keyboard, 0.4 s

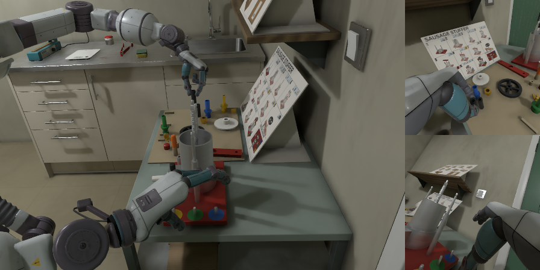R -34 446 481, 55 67 49, 64 -72 26, 119, tips 21 -14 152, 30 130 154, 6 130 154. L -61 465 1150, -11 94 -32, -94 0 34, 3, tips 21 -41 153, 24 -74 155, 9 -55 80. Base. Camera 1419, -3 51 86, 100 6 0

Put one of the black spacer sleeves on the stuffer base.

L> a33 r57 s64 j1 x3
